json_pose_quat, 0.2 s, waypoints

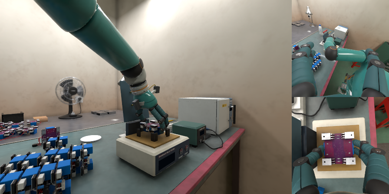R 494 -449 902, 2 -49 -87, -100 0 -2, 68, tips 0 -47 145, 12 38 147, -12 38 147. L 295 29 1346, 24 -93 -29, -94 -29 15, 126, tips 0 75 145, 12 -74 147, -12 -74 147. Camera 165 -65 1024, 70 -72 -3, -72 -70 0
{"right": {"position": [0.494, -0.449, 0.902], "rotation": [0.171, 0.684, -0.685, 0.183], "gripper": 0.068, "thumb": [0.000, -0.047, 0.145], "index": [0.012, 0.038, 0.147], "middle": [-0.012, 0.038, 0.147]}, "left": {"position": [0.295, 0.029, 1.346], "rotation": [0.400, 0.673, -0.439, 0.441], "gripper": 0.126, "thumb": [0.000, 0.075, 0.145], "index": [0.012, -0.074, 0.147], "middle": [-0.012, -0.074, 0.147]}}

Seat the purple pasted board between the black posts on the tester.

{"right": {"position": [0.494, -0.449, 0.890], "rotation": [0.171, 0.684, -0.684, 0.184], "gripper": 0.053, "thumb": [0.000, -0.024, 0.142], "index": [0.012, 0.018, 0.144], "middle": [-0.012, 0.019, 0.144]}, "left": {"position": [0.294, 0.029, 1.346]}}
